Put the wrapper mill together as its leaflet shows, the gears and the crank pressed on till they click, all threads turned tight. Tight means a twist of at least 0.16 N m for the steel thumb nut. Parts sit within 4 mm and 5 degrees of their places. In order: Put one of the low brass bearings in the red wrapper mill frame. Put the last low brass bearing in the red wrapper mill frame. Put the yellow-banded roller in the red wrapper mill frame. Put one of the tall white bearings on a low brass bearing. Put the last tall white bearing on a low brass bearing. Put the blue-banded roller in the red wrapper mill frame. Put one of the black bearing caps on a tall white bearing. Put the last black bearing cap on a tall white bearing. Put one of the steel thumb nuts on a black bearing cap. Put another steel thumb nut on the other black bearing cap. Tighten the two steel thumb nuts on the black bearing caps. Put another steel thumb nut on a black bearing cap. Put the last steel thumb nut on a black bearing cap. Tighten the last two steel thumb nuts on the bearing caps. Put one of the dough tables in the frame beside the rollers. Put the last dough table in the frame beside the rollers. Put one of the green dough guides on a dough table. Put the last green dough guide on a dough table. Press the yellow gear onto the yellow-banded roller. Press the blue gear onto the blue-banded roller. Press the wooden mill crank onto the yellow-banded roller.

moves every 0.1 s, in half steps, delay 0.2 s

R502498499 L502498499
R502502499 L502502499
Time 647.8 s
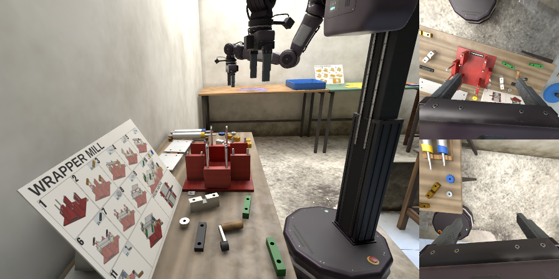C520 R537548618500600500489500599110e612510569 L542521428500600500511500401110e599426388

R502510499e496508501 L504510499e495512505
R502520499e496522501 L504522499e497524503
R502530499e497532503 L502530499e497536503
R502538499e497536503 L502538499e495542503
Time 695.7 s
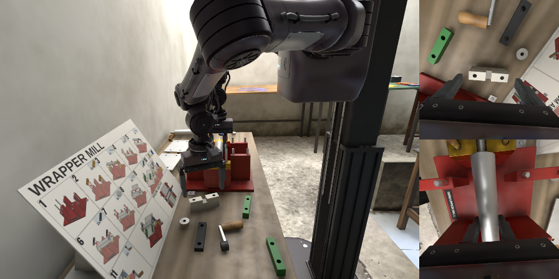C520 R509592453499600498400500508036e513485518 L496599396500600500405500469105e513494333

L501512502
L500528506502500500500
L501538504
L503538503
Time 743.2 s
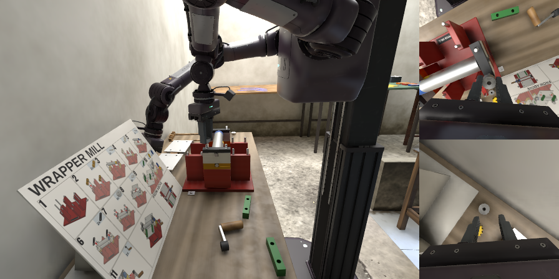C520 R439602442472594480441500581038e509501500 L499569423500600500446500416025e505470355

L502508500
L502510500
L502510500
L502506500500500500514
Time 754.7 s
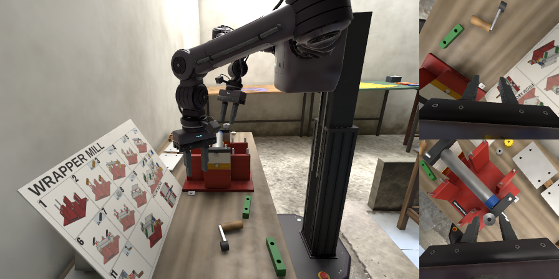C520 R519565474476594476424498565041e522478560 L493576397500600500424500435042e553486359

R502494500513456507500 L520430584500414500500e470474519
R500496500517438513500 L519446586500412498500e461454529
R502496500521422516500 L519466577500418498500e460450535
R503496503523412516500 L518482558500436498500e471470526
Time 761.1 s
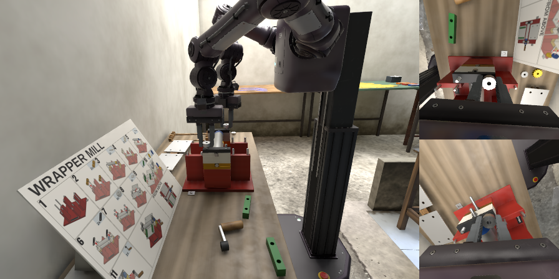C520 R519572474499600500573500431025e523464538 L499572423499600499410500544025e540474369

R504500501498608500500 L506498501498608500500
R504500501498608500500 L506498501498606500500
R504500501498608500500 L506498501498606500500e499512498
R504500501498606500500 L506498501498608500500
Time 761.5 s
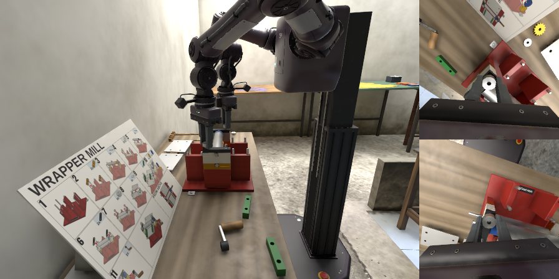C520 R519572474499600500509500400025e521470541 L499572423499600499462500593025e540472369

R504500501498606500500e495522503 L506498501498608500500
R504500501498608500500e500500500 L506498501498608500500
R504500501498608500500 L506498501498606500500e496508501
R504500501498606501500e500502500 L506498500498606500500
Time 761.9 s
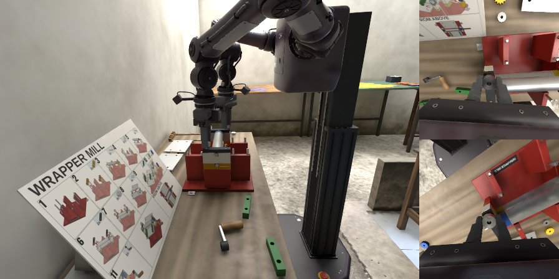C520 R519572474500600500426500433025e520474542 L499573423499600500552500586025e541473369

R504500501498606501500e500502500 L504498499498608500500
R504500501498608500500e500502502 L504498499498608500500
R504500501498608500500e500504502 L504498499498606500500e493506502
R504500501498606500500e500500500 L504498499498606501500
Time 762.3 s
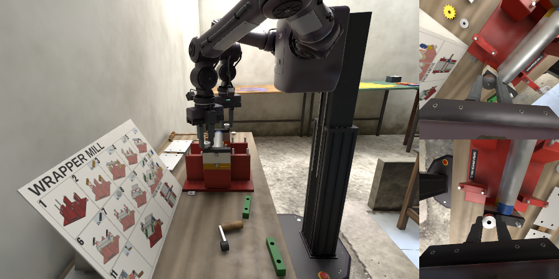C520 R519573474500600500400500509025e520474542 L499573423499600501598500520025e541473369

R504500501498604500500e500500500 L504498499498604501500
R504500501500584500500 L504498499498586501500
R504500501500560500500 L502498499498560501500
R502500500498532500500 L502498499498532500500
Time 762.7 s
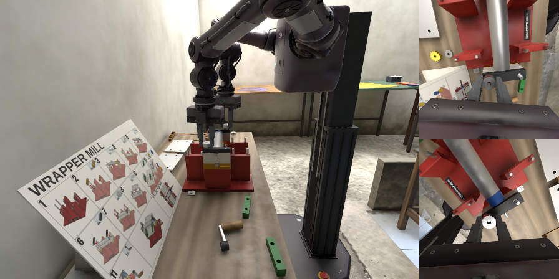C520 R519573474500600500429500571025e520475542 L499573423500600501588501452025e541473369

R502500500498510500500
hold
hold
R502500500500496502512 L502498499498496501512
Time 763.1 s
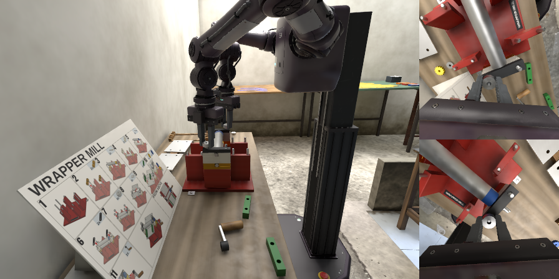C520 R519573474500600500436500577025e519476542 L499573423500600501583501444025e540473369

R502500500500490500500 L502498499498488501500
R502500500500472500500 L502498499498470500500
R504500501500450500500e503486497 L502498499500450500500
R504498501498424500500 L502498499500422500500
R502498500498402500500e508472494 L504498501500400498500
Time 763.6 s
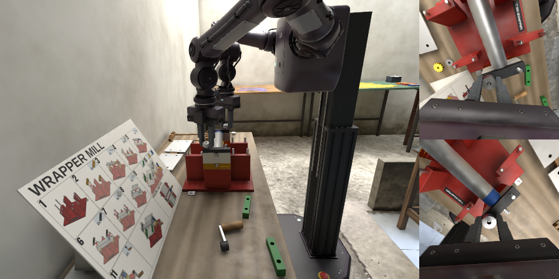C520 R519573474500600500421500561037e520475542 L499573423499600500593501464037e541474368

R501498504500394502500 L503498503500392498500
R503498503500392502500 L501498504500392500500e495506503
R502498500500390500500 L501498502498392500500
R501498502500392500500e511470482 L501498502500392500500
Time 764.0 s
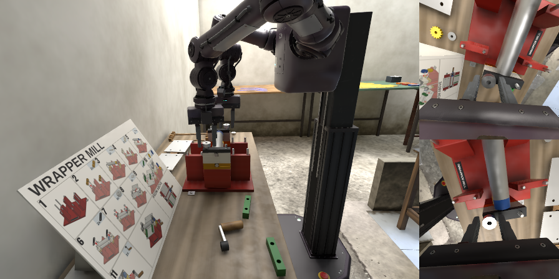C520 R519573474500600500400500498037e522468540 L499573423500600501595500531037e541476368

R502498500500392500500 L504498501500392500500
R504500501500392500500e513468481 L504498501500390498500
R501500502500392500500 L502498500500390500500
R501498502500392500500 L501498502500392500500
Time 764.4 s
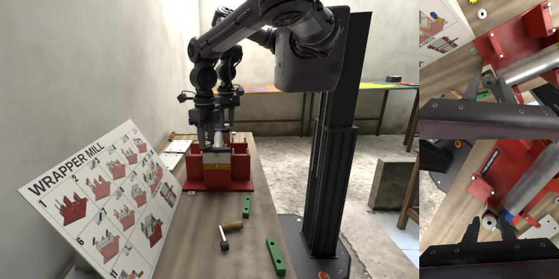C520 R519573474500600500443500418037e524461536 L499573423501600501531499595037e541478367

R501498502498392500500e518470480 L501498502500392500500e498504500
R503498503498390500500 L501498502500392500500
R503498503500390502500 L501498502500392500500
R503498503500392500500 L504500501500392498500
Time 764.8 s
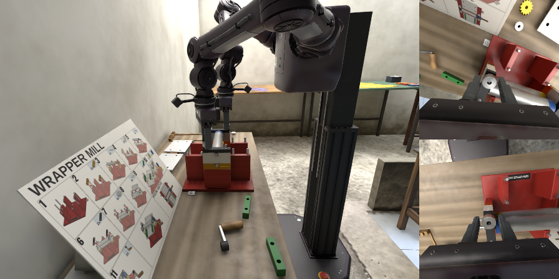C520 R519573474501600500523500403037e528454532 L499572423500600501450499587037e541480366

R502498500500392500500 L504500501500390498500e498506501
R500500500500392500500e510490486 L501498502500390500500
R501498502500392500500e498502500 L501498502500392500500
R501498502498392500500e495506505 L501498502500392500500
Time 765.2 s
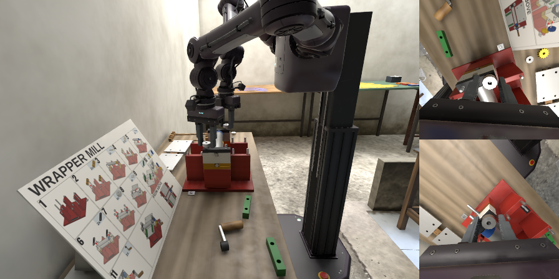C520 R519573474500600501582500443037e532450527 L499573423500600501405499531037e542482366

R501500502498392500500e500500498 L501498502500392498500
R501500502500392500500e499502498 L501498502500392498500e497492503
R502498500500392502500e501500496 L504498501500392500500
R504498501500392500500e500500498 L502498500500392500500
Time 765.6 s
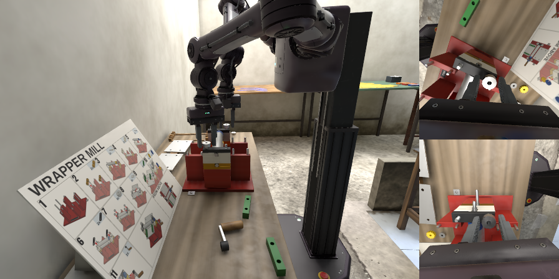C520 R519573474500600501595500532037e532450528 L499573423499600501419500442037e541482366

R503498503500392500500e496506501 L504498501500392498500
R501500502500396500500 L501498502500394498500
R501500502500414500500 L501498502500414500500
R502498500500438500476 L504498501500438500476e497498503
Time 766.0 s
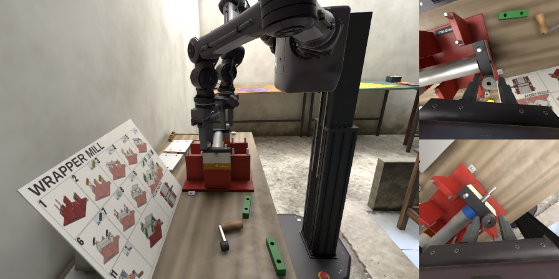C520 R519573474500600500550500587037e532449527 L499572423499600501478501403037e541483366

R502498500500464500500 L504498501500464500500
L501498502
R501498502500518500500 L501498502500518500500
R502498500500548502500 L501498502500548500500
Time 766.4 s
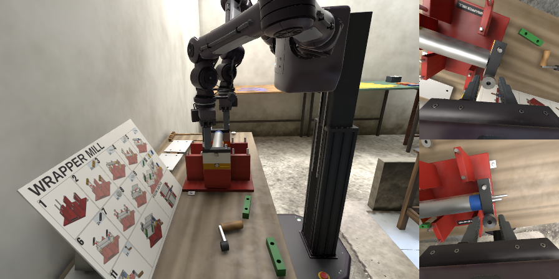C520 R519573474500600501511499599026e534447525 L499572423499600500518501402037e541483366

R502498500500580502500 L502498500500580502500
R501498502500604500500 L502498500500604502500
R501498502500614500500 L501500502500614502500e497492503
R501498502500614500500 L501500502500614502500
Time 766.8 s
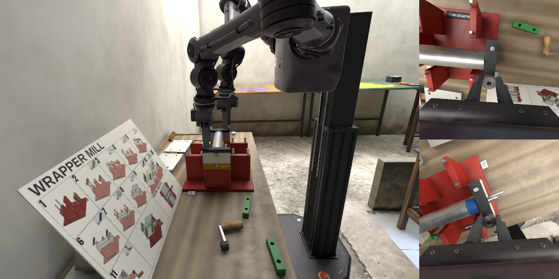C520 R519573474500600501554500584025e531452529 L499572423499600501473501404026e542483366

R503498503500614500500 L501500502498614501500e495490505
R503498503500616500500 L503498503498616501500
R503498503500614500500 L503498503500616502500
R503498503500614502500 L503498503500614502500e497490505
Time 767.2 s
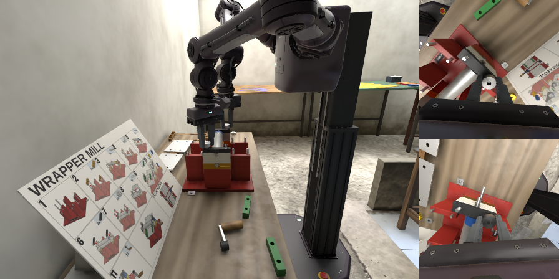C520 R519573474500600501599500512025e526459534 L499573423500600501409500460026e541481366

R503498503500616500500 L503498503500614502500
R503498503500614500500 L503498503500616502500
R505498503500614500500e489532512 L503498503500616502500e497490505
R506498501500614500500 L504498501500614502500
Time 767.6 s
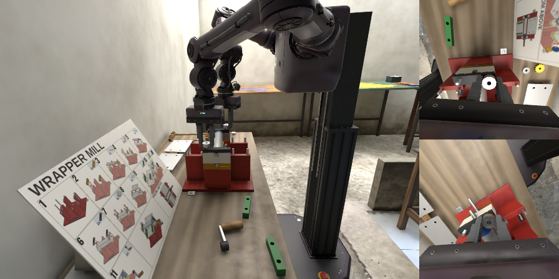C520 R519573474501600500564500423025e522467539 L499573423500600501416499555026e541479367

R506498501500614500500 L504498501500614500500e497488503
R506498501500614500500 L504498501500614500500
R506498501500614500500e494524509 L504498501500614502500
R506498501500614500500e499506498 L504498501500614502500
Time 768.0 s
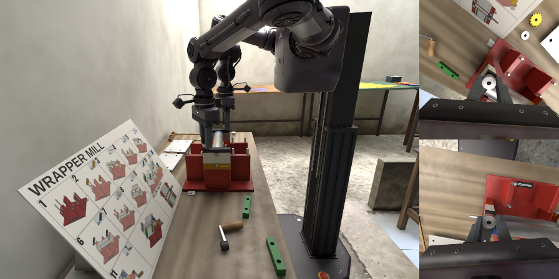C520 R519573474501600500493500400025e520474542 L499573423501600501478499598026e541477368

R506498501500616500500e499508498 L504498501500616502500
R504498501500614500500e500500498 L504498501500616502500
R504498501500614500500e500500500 L504498501500614502500
R504498499500614500500e501498496 L504498501500614502500e498500500
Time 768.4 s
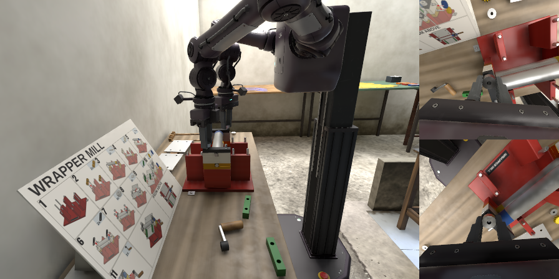C520 R519573474500600500413500451025e520475543 L499573423500600500570500572025e540474369

R504498499500614500500e499502498 L504498501500614502500
R504498499500614500500e500496498 L504500501500614502500
R504498501500616500500e500500500 L504500501500616502500
R502498500500612500500 L504500501500612502500e499510498
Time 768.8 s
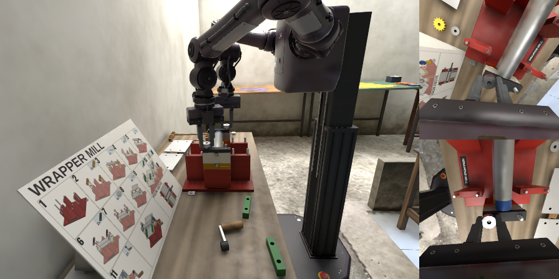C520 R519573474500600500407500536025e520475542 L499573423500600500600500493025e540473369

R502498500500590500500 L504498501500590502500
R502498500500564500500 L504498501500564502500
R502498500500534500500 L504498501500536502500
R502498500500512500500
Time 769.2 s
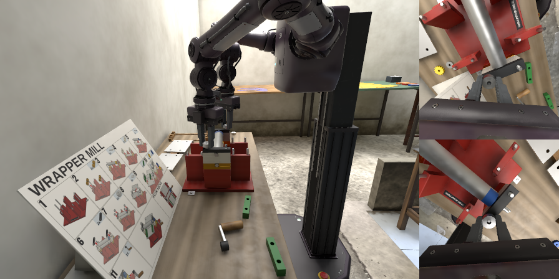C520 R519573474500600500451500587025e519479543 L499573423500600500572500431025e540474369

hold
hold
R502498500500494500512 L504498501500496500512
R502498500500488500500 L504498501500488500500
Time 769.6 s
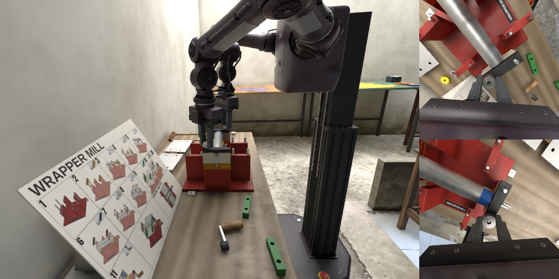C520 R519573474500600500456500590025e519479543 L499573423499600500568501427025e540474369

R502498500500472500500 L504498501500470500500
R501498502500450500500 L502498500500450500500
R503500503500422500500e504478493 L501498502500424500500
R503500503500402500500 L501498504500402500500
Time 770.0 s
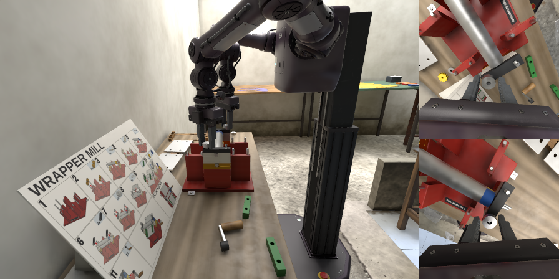C520 R519573474500600500442500581037e519478543 L499573422500600500579500439037e540475368

R503500503500394500500e507470489 L501498502500392500500
R501498502500392500500 L502498500500392502500
R501498502500392500500 L502498500500392502500e498506501
R503498503500392500500 L503498503500392500500
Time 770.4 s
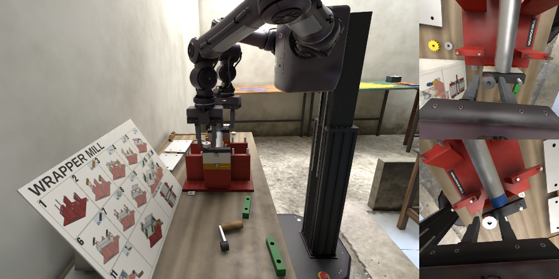C520 R519573474500600500402500520037e521471541 L499573423500600500600500509037e540477368

R504498501500390500500e511468482 L503498503502392500500
R502498500500390500500 L502498500500390500500
R502498500500392500500 L502498500500392500500
R501498502500392500500e516468479 L501500502500392500500e498506501
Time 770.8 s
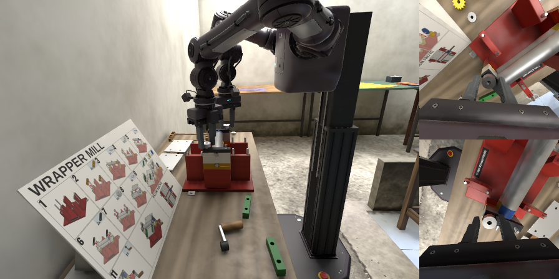C520 R519573474500600500426500433037e523464537 L499573423500600500551500586037e541479367

R501500502500392500500 L501498502500392500500
R501498502500392500500 L501498502500392500500
R501498502500392500500e519470476 L504498501500392500500e498506500
R503498503500392500500 L504498501500390500500
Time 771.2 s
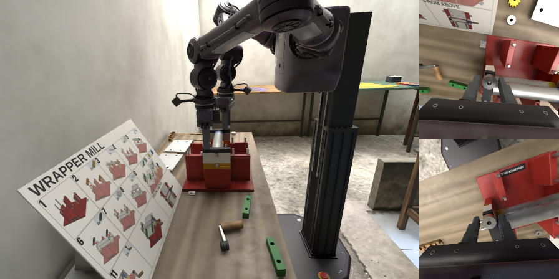C520 R519573474500600501490501401037e526458533 L499573423500600500481500598037e541481367

R503498503500392500500 L501498502500390500500
R501498502500392500500 L501498502500392500500
R502500500500392500500e510486484 L501498502500392500500e498494501
R502500500500392500500e501498496 L503500503500392500500e497484503
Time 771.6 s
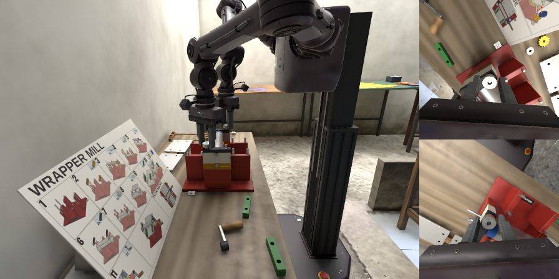C520 R519573474500600501574501433037e531451528 L499573423500600500409500542037e541483366

R501498502500392500500e500500498 L501498502500392500500
R501498502500392500500e500502502 L501498502500392500500
R501498502500392500500e500500498 L502498500500392500500
R502500500500392498500e499500498 L504498501500392500500
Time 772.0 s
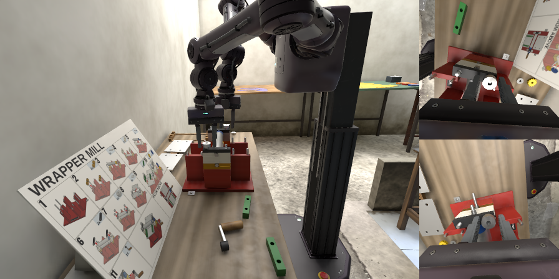C520 R519573474499600501600501499037e532450528 L499573423500600500404500472037e541482366

R502498500500390500500e495506503 L502498500500390500500e497492503
R504500501500394500500 L502498500500394500500
R503498503500414500500e498504500 L501498502500414500500e498498501
R501498502500440500476 L503498503502438500476
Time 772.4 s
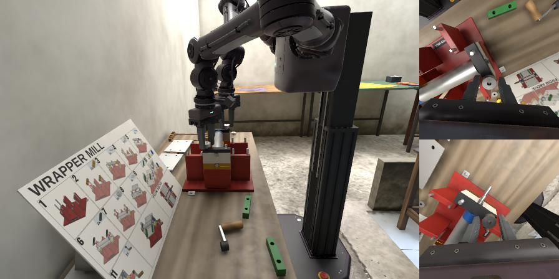C520 R519573474499600500560500580037e532450527 L499573423499600500466500406037e541482366

R501500502500464500500 L501498502500464500500
L502498500500488500500
R503498503500518500500 L504498501500518500500
R501498502500548500500 L504498501500548500500
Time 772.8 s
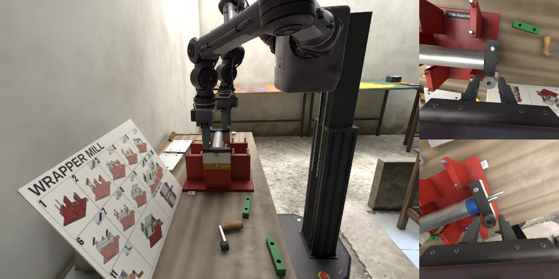C520 R519573474499600500533500594037e532450527 L499573423499600500495500400026e541482366

R502500500500578500500 L504498501500578500500e497492505
R501500502500600500500 L504500501500600500500
R503500503500608500500 L504500501500610500500
R503500503500610502500 L504500501498610500500e495492505
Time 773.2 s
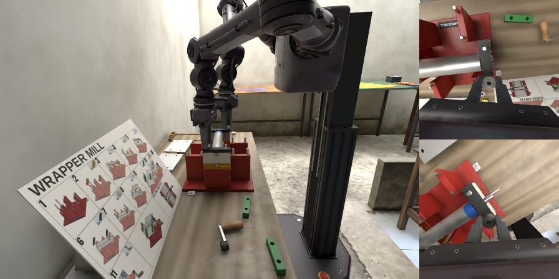C520 R519573474499600500571500571025e529454531 L499573423499600501453500412025e541481366

R503500503500610502500 L504500501498610501500
R503500503500610500500 L504500501500610502500e496488507
R503500503500610502500 L504500501500610502500
R503500503500610502500 L504500501500610502500
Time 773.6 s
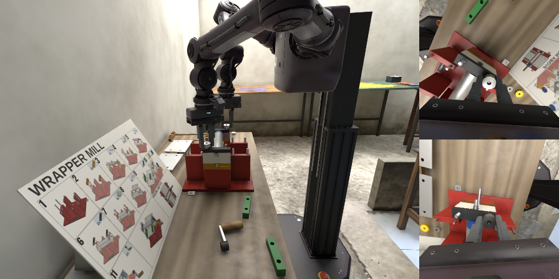C520 R519573474500600501600500494025e524461535 L499573423500600501403500477025e541479367

R503500503500612502500 L504500501500612502500
R503500503500612502500 L504500501500612502500e496486507
R504500501500610502500 L504500501500610502500
R504500501500610502500e492528508 L504500501500610502500
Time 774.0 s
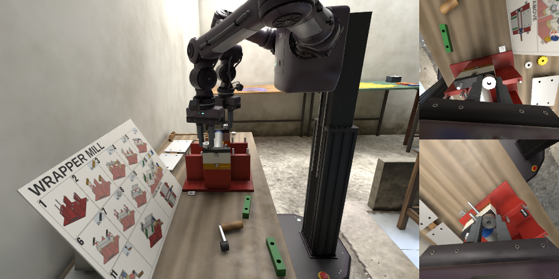C520 R519573474500600501552501415025e521469539 L499573423500600501425500566025e540477368

R504500501500610500500 L504500501500612502500
R504500501500610500500e494522507 L504500501500610502500
R504500501500610500500e498508500 L504500501500610502500
R504500501500610500500e498508501 L504500501500612502500e498502501
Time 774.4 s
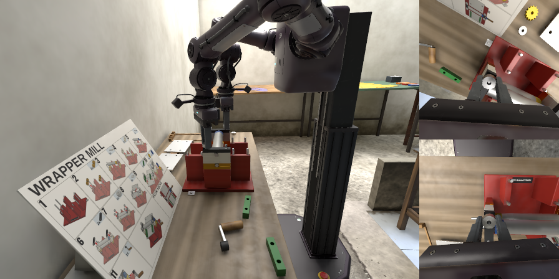C520 R519573474500600501471501404025e520475542 L499573423500600500500500600025e540475369

R504500501500610502500e500500500 L504500501500612502500
R504500501500610500500e500502500 L504500501500610500500
R504500501500610500500e500496498 L504500501500610502500
R504500501500612502500 L504500501500610502500e498510500
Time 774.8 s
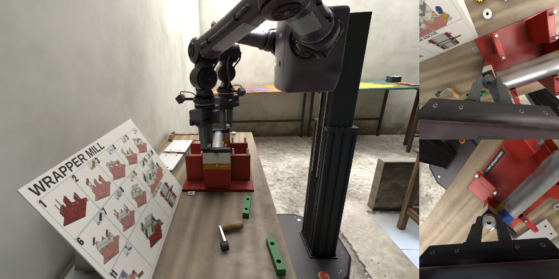C520 R519573474501600500409501458025e520475542 L499573423500600500575500566025e540474369

R504500501500610502500e500500502 L504500501498610500500
R504500501500610500500e500500500 L504500501498610501500
R504500501500610500500 L504500501500612502500
R504500501500608502500e498508500 L504500501500608500500
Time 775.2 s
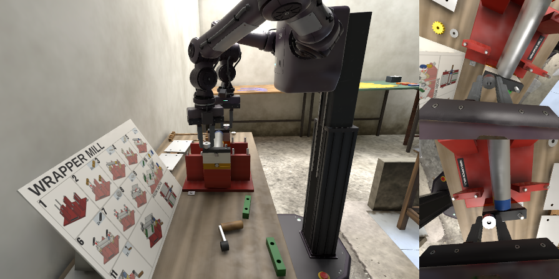C520 R519573474500600500405500531025e520475542 L499573423500600500600500499025e540474369

R504500501500588502500e501494496 L504500501500588500500
R502500500500562500500 L504500501500562502500
R502500500500532500500 L504500501500534502500
R502500500500510502500
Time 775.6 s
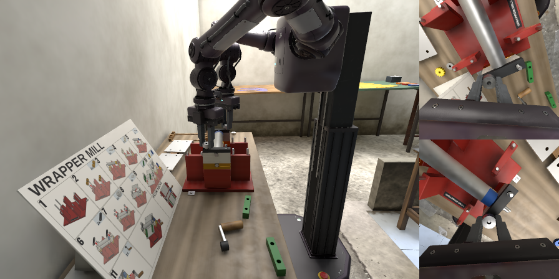C520 R519573474500600500453500588025e519477542 L499573423499600500571501429025e540472369

hold
hold
L502498500500500500500
hold
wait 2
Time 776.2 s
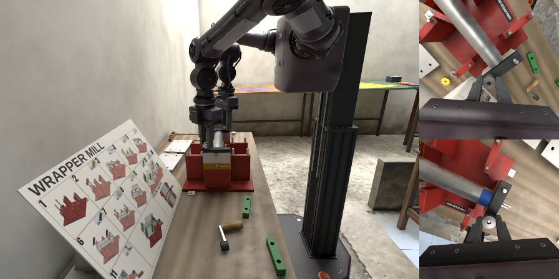C520 R519573474500600500457500590025e519477542 L499573423499600500566501425025e540472369

L502498500500500500500
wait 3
R502500500500500500512 L502498500500500500512
R504500501500496500500 L504498501500494500500
R504500501500490502500 L504498501500488500500
R504500501500472500500 L504498501500472500500
R501500502500450500500 L503498503500450500500
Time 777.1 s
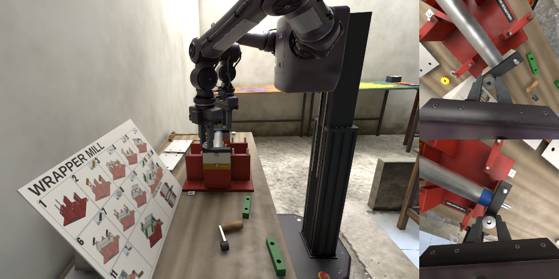C520 R519573474500600500451500587037e519477542 L499573423499600500572501430037e540472369

R501498502500424500500 L503500503500422500500
R501498502500402500500e506470491 L501498502500402500500
R501498502500394500500 L501498502500394500500
R501498502500392500500e509468488 L502498500500392500500e498508500
